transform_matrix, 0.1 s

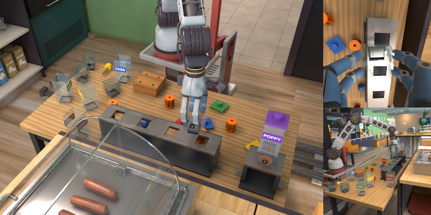R 839 389 181, 7 9 -99, 98 19 9, 51, tips 18 -34 146, 18 33 146, -18 33 146, -18 -34 146. Base. Camera 1538 699 865, -65 -40 -65, -52 86 -1
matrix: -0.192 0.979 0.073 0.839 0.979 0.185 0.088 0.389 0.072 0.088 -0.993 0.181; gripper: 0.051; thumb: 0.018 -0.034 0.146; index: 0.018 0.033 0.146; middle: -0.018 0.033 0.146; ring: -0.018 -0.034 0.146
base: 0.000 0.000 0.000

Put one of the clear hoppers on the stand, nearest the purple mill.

matrix: -0.123 0.989 0.083 0.854 0.988 0.115 0.099 0.421 0.088 0.095 -0.992 0.184; gripper: 0.036; thumb: 0.018 -0.002 0.134; index: 0.018 -0.012 0.126; middle: -0.018 -0.013 0.126; ring: -0.018 0.013 0.125
